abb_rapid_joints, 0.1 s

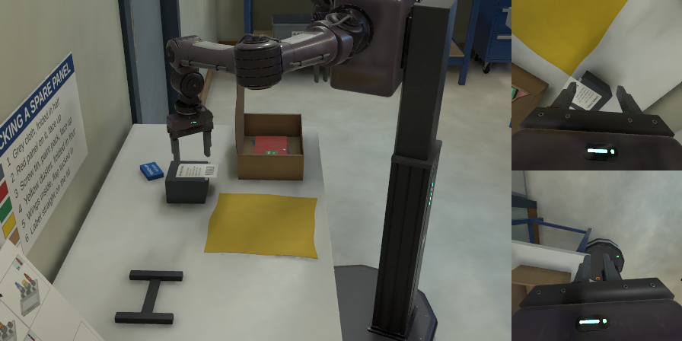R joints 119 89 -130 134 -81 -8 5, 304 -328 952, 0 0 -100, -77 -64 1, 22. L joints 113 78 -121 110 -80 1 87, 405 391 970, 0 0 -100, 57 82 0, 76. Torso joints 782. Base. Camera -337 1569 1714, 37 -78 -50, -90 -43 0
T_ROB_R: MoveAbsJ [118.7,89.0,-130.1,134.3,-81.4,-7.7,4.6], vmax, fine, tool0;
T_ROB_R: g_MoveTo 22.4;
T_ROB_L: MoveAbsJ [112.5,78.0,-120.5,110.3,-80.5,1.3,86.8], vmax, fine, tool0;
T_ROB_L: g_MoveTo 76.2;
Set_torso [782.1];
Set_base [0.0,0.0,0.0];

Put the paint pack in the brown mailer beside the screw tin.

T_ROB_R: MoveAbsJ [118.8,89.7,-130.0,134.7,-81.8,-7.9,4.4], vmax, fine, tool0;
T_ROB_L: MoveAbsJ [112.8,78.5,-120.4,111.0,-80.7,1.0,87.0], vmax, fine, tool0;
Set_base [14.4,7.4,-1.9];
